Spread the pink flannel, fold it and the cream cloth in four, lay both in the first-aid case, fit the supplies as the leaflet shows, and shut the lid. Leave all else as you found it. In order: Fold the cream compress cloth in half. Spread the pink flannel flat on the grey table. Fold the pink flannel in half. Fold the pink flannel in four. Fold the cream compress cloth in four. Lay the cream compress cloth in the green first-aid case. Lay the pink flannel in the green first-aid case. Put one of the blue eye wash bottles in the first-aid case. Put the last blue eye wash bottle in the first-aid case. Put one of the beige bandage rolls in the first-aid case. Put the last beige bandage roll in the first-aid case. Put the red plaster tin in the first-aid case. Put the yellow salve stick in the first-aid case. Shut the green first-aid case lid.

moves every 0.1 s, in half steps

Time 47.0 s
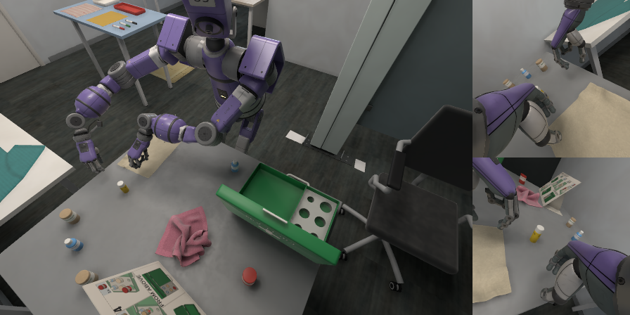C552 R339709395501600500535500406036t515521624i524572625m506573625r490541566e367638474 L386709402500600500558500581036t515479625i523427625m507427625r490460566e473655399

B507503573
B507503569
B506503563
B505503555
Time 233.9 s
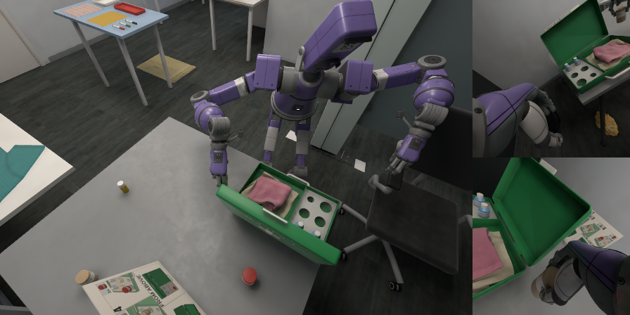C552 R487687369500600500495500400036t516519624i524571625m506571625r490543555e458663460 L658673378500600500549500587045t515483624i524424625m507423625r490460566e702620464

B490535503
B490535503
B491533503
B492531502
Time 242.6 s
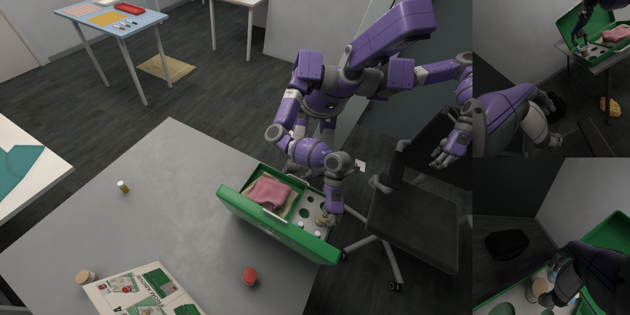C552 R588695335500600500496500400053t515512625i524581625m507581626r490541566e545673415 L704673385500600500547500588045t515483624i524424625m507423625r490460566e748620473

hold
R477500509500500502500t500498500i500503500m500503500
R450498520501500504500t500493500i500507500m500508500
R423498530501500506500i500507500
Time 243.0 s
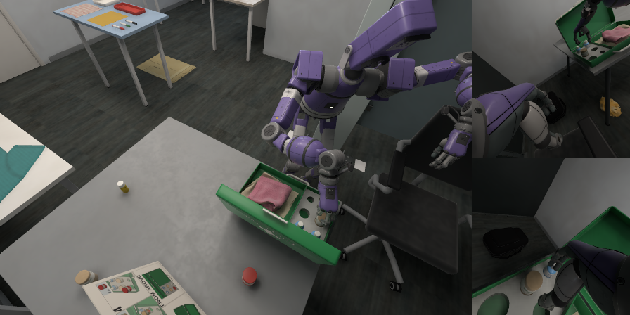C552 R583695337498600500496500400058t515510625i524584625m507584626r490541566e541674417 L704673385500600500547500588045t515483624i524424625m507423625r490460566e748620473

R406496534499500508500
R398496537501500510500
R398496539501500510500
R398498539501500508500
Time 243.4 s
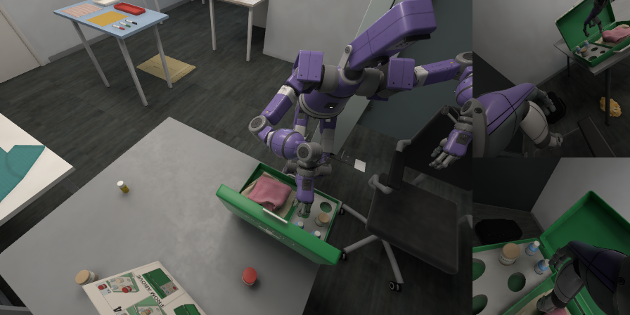C552 R559694346491600500496500400068t515505625i524588625m507589626r490541566e528673428 L704673385500600500547500588045t515483624i524424625m507423625r490460566e748620473

R396496539501500508500e435482561
R398496539501500510500e439476562
R396496539501500510500
R396498537501500508500
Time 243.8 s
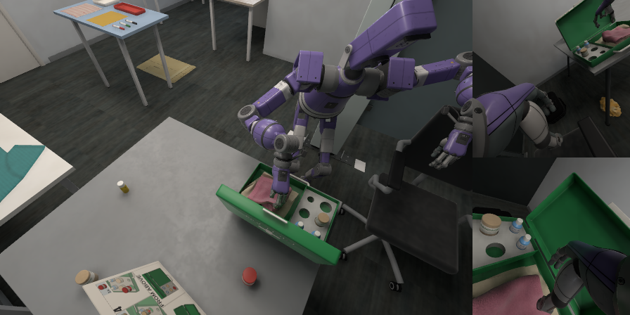C552 R539694354485599500496500400068t515505625i524588625m507589626r490541566e515669441 L704673385500600500547500588045t515483624i524424625m507423625r490460566e748620473

R398498537501500508500
R398496539501500510500
R396496539501500510500
R396498539499500508500
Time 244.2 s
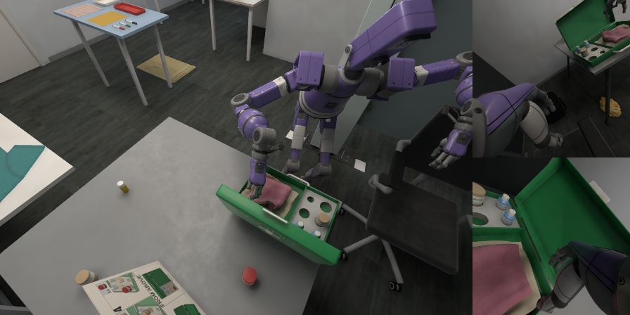C552 R514693363478598501497500400068t515505625i524588625m507589626r490541566e506663455 L704673385500600500547500588045t515483624i524424625m507423625r490460566e748620473

R398498539499500508500
R400496539501500510500
R406496536501500510500
R421498528
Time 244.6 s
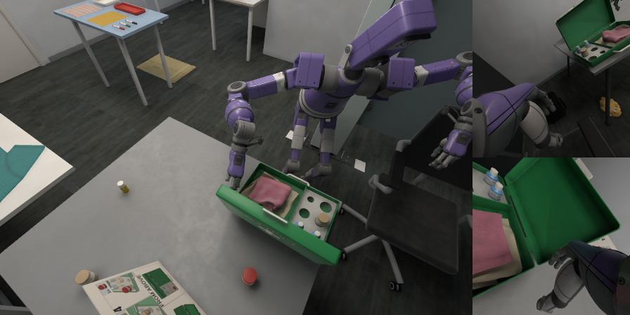C552 R493692372472596501497500400068t515505625i524588625m507589626r490541566e501655468 L704673385500600500547500588045t515483624i524424625m507423625r490460566e748620473

R446500519501500504500
R471500512
hold
hold
hold
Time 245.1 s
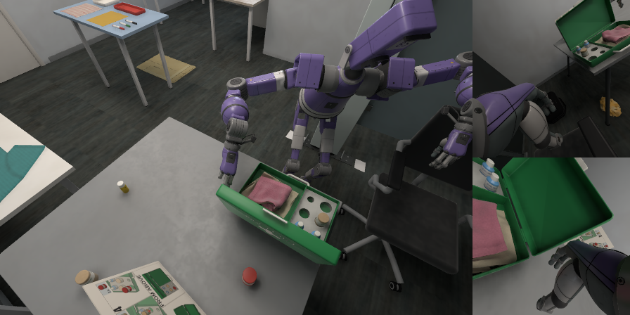C552 R487692374470596501497500400068t515505625i524588625m507589626r490541566e500652471 L704673385500600500547500588045t515483624i524424625m507423625r490460566e748620473

hold
R500500500
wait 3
B501497500
B502494501
B503492502
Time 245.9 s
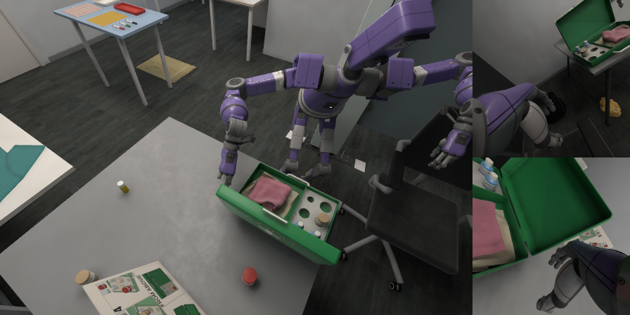C552 R486692373470596501497500400068t515505625i524588625m507589626r490541566e499652471 L702673385500600500547500588045t515483624i524424625m507423625r490460566e747620472

B504489503
B505486503
B506484503
B507481503
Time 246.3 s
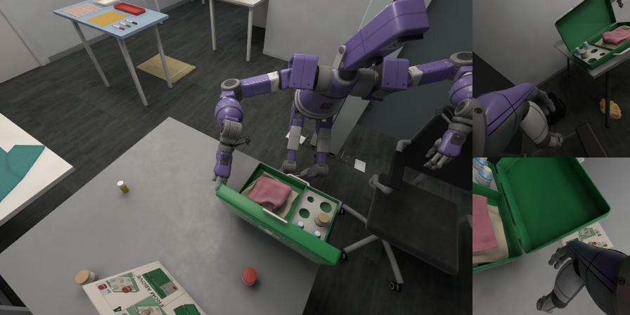C552 R481692370470596501498500400068t515505625i524588625m507589626r490541566e493652468 L697673384500600500546500589045t515483624i524424625m507423625r490460566e741620472

B508479504
B509477505
B510474506
B510472506
